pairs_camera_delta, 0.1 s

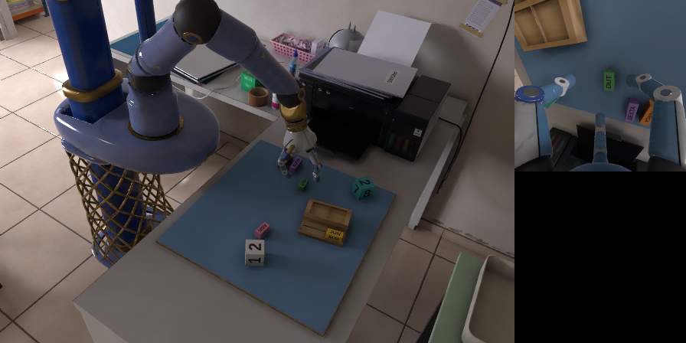R 141 -3 1214, 22 79 57, -51 -41 76, 83, tips 0 -49 147, 43 24 147, -43 25 147. Base. Camera 872, 4 -75 -66

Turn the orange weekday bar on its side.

position x=-15 y=-31 z=+39 rotation rx=+0.8 ry=-13.8 rz=-1.7 grip=+1 thumb thumb_x=+0 thumb_y=+0 thumb_z=+0 index index_x=+1 index_y=+0 index_z=+0 middle middle_x=+0 middle_y=+0 middle_z=+0 | base forward=+0 left=+0 turn_left=+0.0
